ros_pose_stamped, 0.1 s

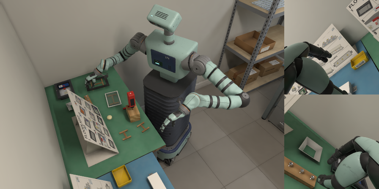R 416 -432 104, 31 -6 -95, 81 -50 30, 15, tips 13 20 104, 13 58 105, 6 37 62. L 463 266 210, 44 -13 -89, -86 23 -46, 81, tips 13 10 103, 18 -89 104, 3 -89 105. Base. Camera 1069 595 1165, -54 -44 -71, -60 80 -4
right_pose: {position: {x: 0.4160, y: -0.4316, z: 0.1044}, orientation: {x: 0.859, y: 0.486, z: 0.121, w: 0.106}}
right_gripper: {position: 0.0151}
right_thumb: {thumb_x: 0.0130, thumb_y: 0.0200, thumb_z: 0.1042}
right_index: {index_x: 0.0129, index_y: 0.0584, index_z: 0.1054}
right_middle: {middle_x: 0.0056, middle_y: 0.0369, middle_z: 0.0620}
left_pose: {position: {x: 0.4625, y: 0.2664, z: 0.2103}, orientation: {x: -0.592, y: 0.771, z: -0.188, w: 0.139}}
left_gripper: {position: 0.0806}
left_thumb: {thumb_x: 0.0128, thumb_y: 0.0103, thumb_z: 0.1033}
left_index: {index_x: 0.0178, index_y: -0.0890, index_z: 0.1043}
left_middle: {middle_x: 0.0034, middle_y: -0.0895, middle_z: 0.1053}
base: {forward: 0.0000, left: 0.0000, turn_left: 0.000}

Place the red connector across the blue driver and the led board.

right_pose: {position: {x: 0.4101, y: -0.4205, z: 0.0975}, orientation: {x: 0.857, y: 0.493, z: 0.122, w: 0.083}}
right_gripper: {position: 0.0152}
right_thumb: {thumb_x: 0.0129, thumb_y: 0.0195, thumb_z: 0.1042}
right_index: {index_x: 0.0129, index_y: 0.0585, index_z: 0.1054}
right_middle: {middle_x: 0.0056, middle_y: 0.0366, middle_z: 0.0619}
left_pose: {position: {x: 0.4631, y: 0.2662, z: 0.2102}, orientation: {x: -0.592, y: 0.771, z: -0.188, w: 0.139}}
left_thumb: {thumb_x: 0.0127, thumb_y: 0.0102, thumb_z: 0.1033}
base: {forward: 0.0001, left: -0.0002, turn_left: 0.000}
